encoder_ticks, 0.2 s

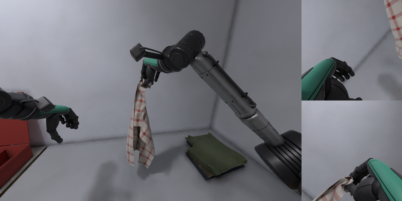R joints 93 30 -45 104 41 -80 40, 603 -55 479, 54 17 -82, 79 22 57, 0, tips 16 47 121, 21 61 127, 3 58 126, -13 49 122, -27 52 109. L joints 66 54 -28 112 60 -84 24, 560 230 310, 18 -5 -98, -95 26 -19, 52, tips 15 -13 125, 21 -80 126, 4 -80 126, -12 -81 122, -28 -83 109. Torso joints 212. Base. Head -8 8. Camera 169 -13 546, 94 -14 -30, -14 -99 2
3109,2391,1534,3226,2516,1140,2506,0,16,47,121,21,61,127,3,58,126,-13,49,122,-27,52,109,2793,2657,1729,3327,2734,1087,2318,52,15,-13,125,21,-80,126,4,-80,126,-12,-81,122,-28,-83,109,212,0,0,2048,1956,2139

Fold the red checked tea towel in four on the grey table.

3092,2379,1552,3228,2502,1131,2495,0,21,79,100,20,31,113,5,43,118,-13,49,122,-27,52,109,2789,2647,1736,3323,2728,1079,2313,52,15,-13,125,21,-80,126,4,-81,125,-12,-81,122,-28,-82,109,211,0,0,2048,1956,2139
